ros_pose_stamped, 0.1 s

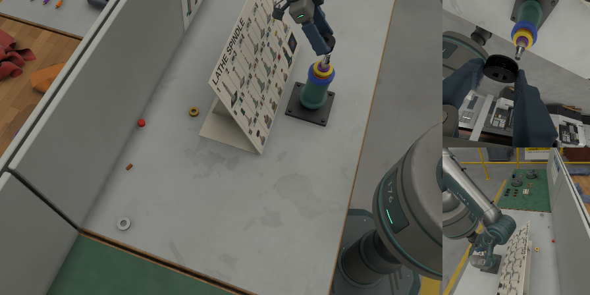R 324 -420 323, -62 15 -77, -18 -98 -5, 57. Base. Camera 591 341 1116, 0 -46 -89, -100 -2 1
pose: {position: {x: 0.3242, y: -0.4199, z: 0.3226}, orientation: {x: -0.938, y: 0.079, z: 0.333, w: 0.053}}
gripper: {position: 0.0574}
base: {forward: 0.0000, left: 0.0000, turn_left: 0.000}

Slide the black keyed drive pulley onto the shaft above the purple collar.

pose: {position: {x: 0.2950, y: -0.4329, z: 0.3061}, orientation: {x: -0.925, y: 0.152, z: 0.343, w: 0.064}}
gripper: {position: 0.0489}
base: {forward: 0.0001, left: -0.0002, turn_left: 0.000}
